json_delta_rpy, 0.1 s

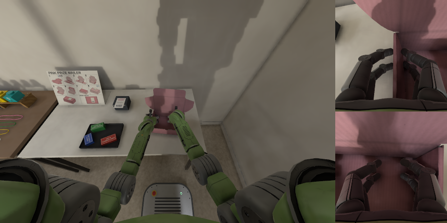R 616 -58 28, 52 -2 -86, -3 -100 0, 40, tips 18 -28 146, 18 28 147, -18 30 146, -18 -34 147. L 633 128 45, 78 0 -63, -10 -99 -12, 15, tips 18 29 145, 18 -2 142, -18 1 140, -18 37 149. Base. Head 0 52. Camera 105 2 791, 62 0 -79, 0 -100 0

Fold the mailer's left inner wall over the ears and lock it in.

{"right": {"position": {"x": 0.3, "y": -0.3, "z": 0.2}, "ring": {"ring_x": 0.0, "ring_y": 1.1, "ring_z": -0.2}}, "left": {"grip": 0.11}}
